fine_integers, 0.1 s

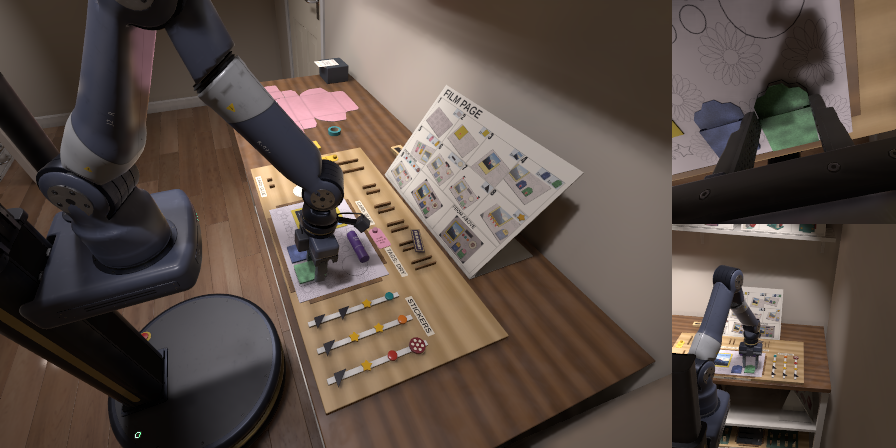R 412 -155 40, -10 0 -99, 0 -100 0, 49. Base. Camera 307 -550 594, 25 65 -72, 94 -35 1
41188,-15459,3992,-31354,-66,1573,4935,0,0,0

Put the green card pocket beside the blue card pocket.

41219,-15452,3158,-31351,-66,1480,4452,18,6,1
